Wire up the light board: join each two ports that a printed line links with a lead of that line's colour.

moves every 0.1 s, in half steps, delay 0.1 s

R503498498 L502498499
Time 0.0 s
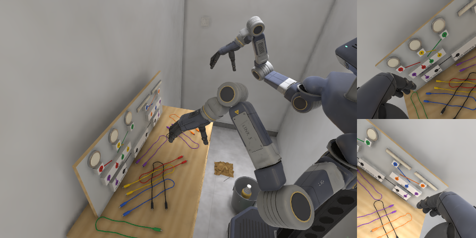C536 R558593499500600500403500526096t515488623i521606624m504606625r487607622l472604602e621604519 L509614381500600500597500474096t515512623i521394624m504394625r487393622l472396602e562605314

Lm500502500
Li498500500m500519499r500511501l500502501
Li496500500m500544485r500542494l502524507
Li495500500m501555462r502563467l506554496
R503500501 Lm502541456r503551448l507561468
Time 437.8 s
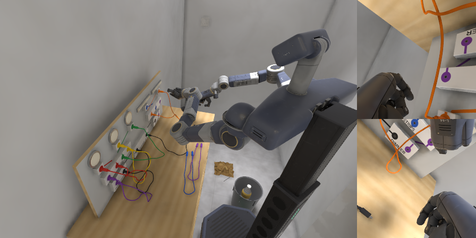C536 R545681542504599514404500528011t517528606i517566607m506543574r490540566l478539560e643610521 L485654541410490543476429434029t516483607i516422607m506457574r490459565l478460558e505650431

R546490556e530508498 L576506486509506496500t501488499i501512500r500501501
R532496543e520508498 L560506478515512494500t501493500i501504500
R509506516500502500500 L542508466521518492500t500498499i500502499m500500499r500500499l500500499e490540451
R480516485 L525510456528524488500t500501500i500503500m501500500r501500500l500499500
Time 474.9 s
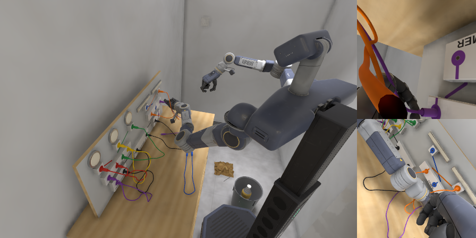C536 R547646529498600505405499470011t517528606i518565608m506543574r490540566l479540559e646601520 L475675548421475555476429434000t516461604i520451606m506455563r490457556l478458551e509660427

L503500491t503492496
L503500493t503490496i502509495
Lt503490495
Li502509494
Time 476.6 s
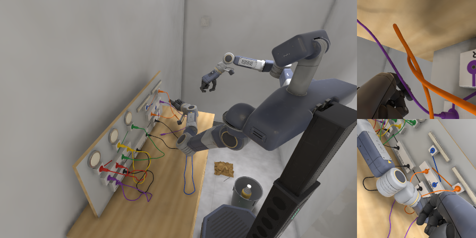C536 R547646528498600505405499470011t517528606i518565608m506543574r490540566l479540559e647601520 L490676545420475555477429434029t516483607i516423608m506456574r490460566l479461559e514665425

R502500499 L582494482503502498500t500496500i500504500
R503504508502504499500 L567480470508506497500t501488500i501512500
R505512518502510499500 L547468455511508495500t500497499i500503499
R510524532503516501500 L521452439513512491500t500500499i500502500
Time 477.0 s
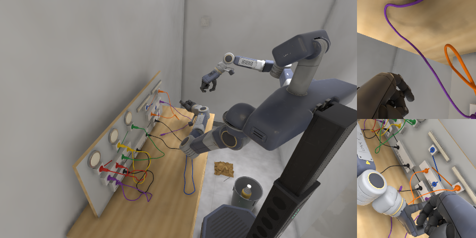C536 R547647530498600505404500472011t517528606i518565608m506543574r490540566l479540559e647601520 L507673540422474556474432432019t516477607i517430608m506456574r490460566l479461559e517670421

R513536547503524501500 L501438428516514489500t501496500i501504500
R508548550503532501500 L487426419520516486500t500500499i501506499m500500499
R498558543503538501500e498506501 L481420413521518485500t500499500i500503500m500501500e477514404
R479566519504542499500e483492500 L477418411520520484500t501497500i500501500
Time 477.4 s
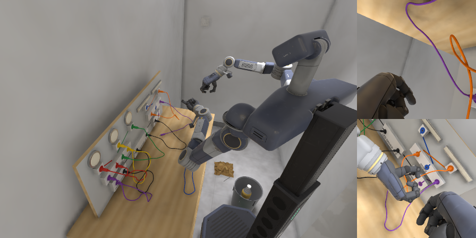C536 R549654539499600507401500488011t517528606i518565608m506543574r490540566l479540559e649604520 L508662527425474561462442428016t517475606i518433608m506456574r490460566l479461559e515674407

R459566494504544499500e458480500 L476418409519520482500t501497501m500500501
R440566466506542501500 L474418411519520482500t501496500i500501500
R428566445507542500500 L476418412518520480500t500497499i501505499m500500499
R420566434504542499500 L477422414515522480500t500499500i500501500m499500500
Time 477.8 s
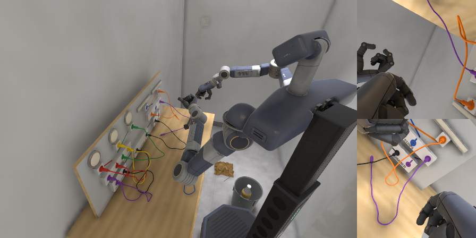C536 R541669540502600509402500520011t517528606i518565608m506543574r490540566l479540559e641600520 L504644508431474568444459428013t518473606i517434608m506457574r490460566l479461559e507672386

R419566432504542499500 L475432418515522480500t500497499i501503499m500500499
R424568436504542499500e372520467 L472454435514522478500t500500501i500498501m500500501
R430568444504540499500 L470480453513522476500
R444568454504532499500 L464510476511520478500i499498501
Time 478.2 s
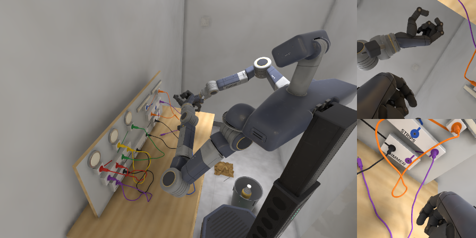C536 R522686524507599511415501552011t517528606i518565608m506543574r490540566l479540559e610602513 L498630491441477577426479437009t518470606i518436607m506457574r490460566l479461559e496650359

R459568465503524501500 L459534494510520479500t500501500
R475560478500516500500e448542471 L462548509509518482500
R489548488500508500500 L470552516507514485500
R497532495 L483540514505510489500
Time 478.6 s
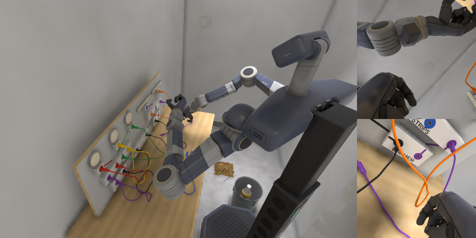C536 R514700518510599510424501565011t517528606i518565608m506543574r490540566l479540559e598611506 L489638490449480583415496447011t517472607i517435608m506457575r490460566l479461559e492640357

R502522496 L491526508503506493500
R503508498 L498510504
hold
hold
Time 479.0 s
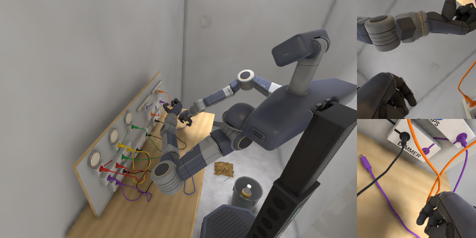C536 R514704518510599511424500565011t517528606i518565608m506543574r490540566l479540559e597614506 L487644492451481585413500450011t517472606i517435608m506457575r490460566l479461559e491640359

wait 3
R506498501 L506498501
L507500503
hold
hold
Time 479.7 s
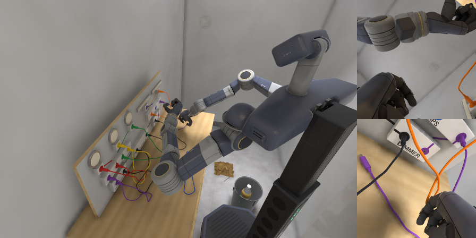C536 R514704518509599511424500565011t517528606i518565608m506543574r490540566l479540559e597614506 L487644493451481585413500450011t517472606i517435608m506457575r490460566l479461559e491640359

hold
R501502504500504500500t500501500i500499500
R498506511500508500500t501504499i501496499m500500499r500500499
R494508516500510500500t500502499i500498499m499500500
